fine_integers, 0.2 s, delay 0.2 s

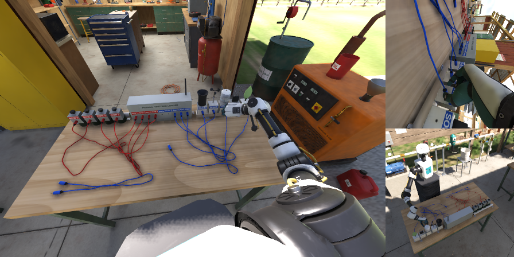R 569 -464 75, 73 -20 -65, 26 97 0, 9, tips 15 29 124, 15 64 125, 6 43 74, -10 40 66, -22 40 59. Base. Head -22 48. Camera 72 -35 635, 61 -25 -75, -37 -93 0
56897,-46443,7484,2970,22680,-1411,939,1490,2916,12412,1537,6374,12528,639,4335,7416,-1000,4047,6596,-2173,3977,5867,0,0,0,-3829,8383

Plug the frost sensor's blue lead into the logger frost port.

55803,-46130,8743,2964,22681,-1386,957,1518,2897,12448,1495,6351,12533,625,4364,7369,-1012,4055,6518,-2076,3875,5976,14,-4,1,-3826,8382
